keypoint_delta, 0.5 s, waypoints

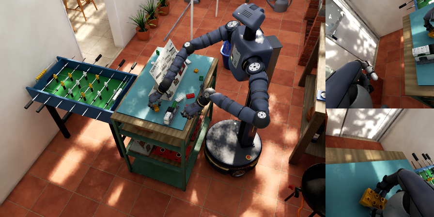R -160 1514 1318, 0 100 0, -94 0 -33, 26, tips 15 25 124, 23 66 125, 6 66 125, -10 40 63, -21 39 57. L 83 1324 1061, 0 100 0, 99 0 13, 35, tips 15 -12 111, 15 -81 112, 6 -43 74, -10 -40 66, -21 -39 59. Base. Camera 2437, -5 76 65, 100 7 0

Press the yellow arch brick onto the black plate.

R558424474488501482513501518t503533488i498481494m499484494r500500495l500500496 L501500500504499501495499500t500500500i500500500m500500499r500500499l500500500 B500500500
